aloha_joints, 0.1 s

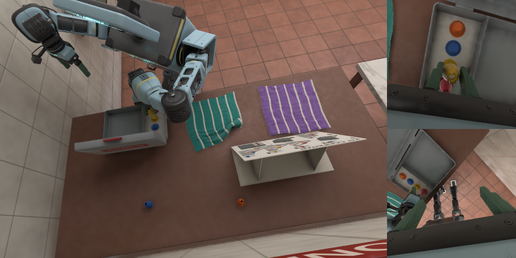R joints 162 36 -88 101 -51 108 -109, 402 -158 1178, 0 0 -100, 0 -100 0, 110. L joints 138 19 -102 136 86 -91 150, 347 90 895, 28 19 -94, 56 -83 0, 33. Torso joints 354. Base. Camera 681 638 1816, -33 -29 -90, -46 88 -11
[2.403, 0.326, -1.787, 2.377, 1.509, -1.592, 2.620, 0.30, 2.827, 0.627, -1.541, 1.756, -0.890, 1.879, -1.894, 1.00, 0.354, 0.000, 0.000, 0.000]

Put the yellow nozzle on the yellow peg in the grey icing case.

[2.350, 0.317, -1.845, 2.369, 1.422, -1.575, 2.635, 0.27, 2.827, 0.628, -1.541, 1.756, -0.890, 1.879, -1.894, 1.00, 0.354, 0.000, 0.000, 0.000]
